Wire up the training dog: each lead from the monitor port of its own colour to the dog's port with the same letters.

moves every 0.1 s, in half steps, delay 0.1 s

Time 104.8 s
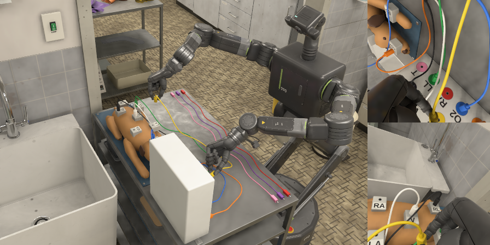C537 R478734604495596473400496505001t515535624i517558625m507545562r490543555l478542551e530698692 L535748506465540415571452448001t515465624i516443626m507455562r490458556l478458551e641698515

R497538448462512495500t503520493i503482492 L479518463496534486500
R496546461463512493500t502515495i502486495 L480520462497534485500
R498544474467512493500t502516495i501485494 L481516464496530486500
R499536481472510496500t502515495i500486495 L485512473496524491500
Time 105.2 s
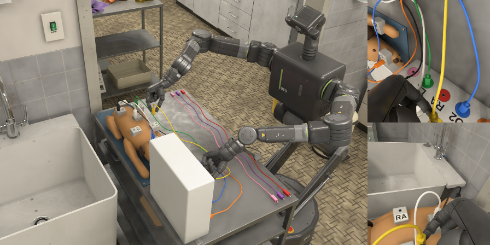C537 R477743595495587451401503514001t515535624i516558625m507545562r490543555l478542551e529705691 L530752498451543424553445435001t515465624i516443626m507455562r490458556l478458551e640699516

R502520488482506499500 L493506485498518495500
R503508495 Lt506469485r500499500
hold
R502498501500500500500 L502498501
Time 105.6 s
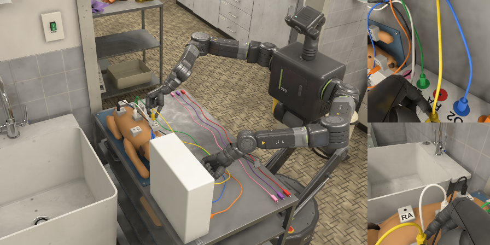C537 R477746593494583444401504517001t515535624i516558625m507545562r490543555l478542551e529708691 L528753496446544428546443432001t515465624i516443626m507455562r490457556l478458551e639701516

hold
hold
hold
hold
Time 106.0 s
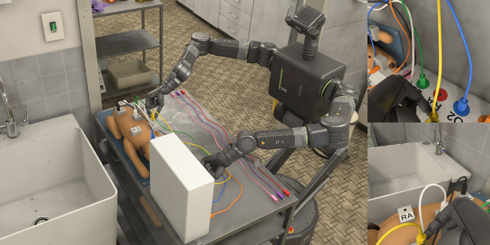C537 R477746593494583444402505517001t515535624i516558625m507545562r490543555l478542551e529708691 L528753496446544428546443432001t516465624i516443626m507455562r490457556l478458551e639701516

L504496502
hold
L504496502
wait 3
R504498497499500502500 L497498496500506496500
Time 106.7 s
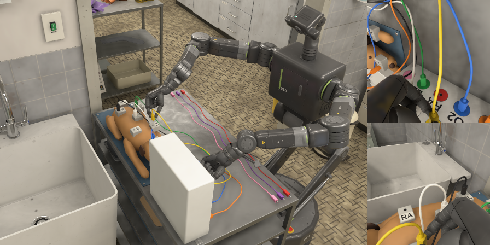C537 R477746593494583444401505517001t515535624i516558625m507545562r490543555l478542551e529708691 L528753497446544428546443432001t516465624i516443626m507455562r490457556l478458551e639701516

R503500495497500505500 L494496494501512494500e487500507
R503504490497500510500 L495496497e488504505
R504506489496500511500 L498496499501504498500e494502503
R506504489496500511500
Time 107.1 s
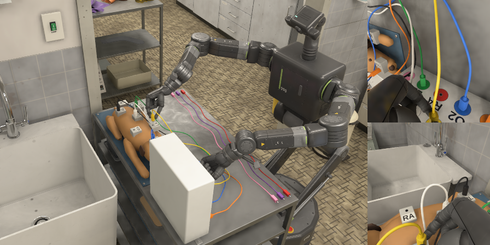C537 R477746591491581443401500516001t515535624i516558625m507545562r490543555l478542551e529709691 L527753496444545431541442429001t516465624i516443626m507455562r490457556l478458551e637701516

R504504493495500509500e499502497
hold
hold
Lt504469486i507533482
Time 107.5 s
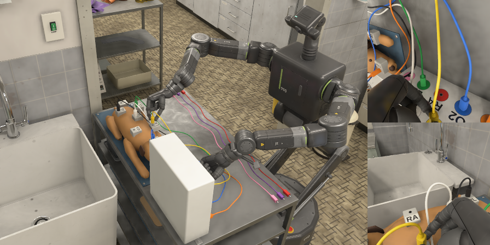C537 R477747590487579441401496517001t515535624i516558625m507545562r490543555l478542551e529709691 L527753496444546431540442429001t516465624i516443626m507455562r490457556l478458551e637701516

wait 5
R502498501
hold
Rt501514495
hold
hold
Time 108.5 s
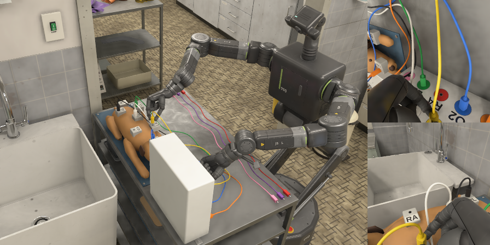C537 R477747590487579441401496517001t515535624i516558625m507545562r490543555l478542551e529709691 L527753496444546431540442429001t516465624i516443626m507455562r490457556l478458551e637701516

R502500501501500498500 L500498500500502500500
R503504499 L496498498
R503508499503500499500 L493498496
R503512499 L491498495501500498500
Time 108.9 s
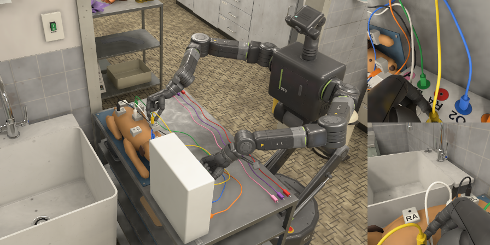C537 R477749590488580441401497517001t515535624i516558625m507545562r490543555l478542551e529709691 L526753495443546432540442428001t516465624i516443626m507455562r490457556l478458551e636702517

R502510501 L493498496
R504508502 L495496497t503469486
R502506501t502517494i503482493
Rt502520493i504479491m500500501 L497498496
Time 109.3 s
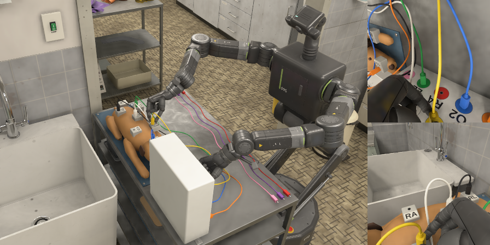C537 R477750590487580442401497517001t515536624i516557625m507545562r490543555l478542551e529710690 L525753495444547432539442428001t516465624i516443626m507455562r490457556l478458551e635703518

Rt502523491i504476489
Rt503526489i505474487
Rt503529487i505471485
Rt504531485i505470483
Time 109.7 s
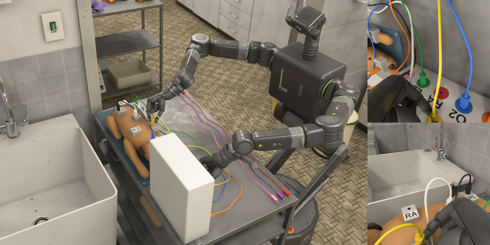C537 R477750590487580442401497517000t515540623i518552624m507545563r490543555l478542551e529710690 L525753495444547432539442428001t516465624i516443626m507455562r490457556l478458551e635703518

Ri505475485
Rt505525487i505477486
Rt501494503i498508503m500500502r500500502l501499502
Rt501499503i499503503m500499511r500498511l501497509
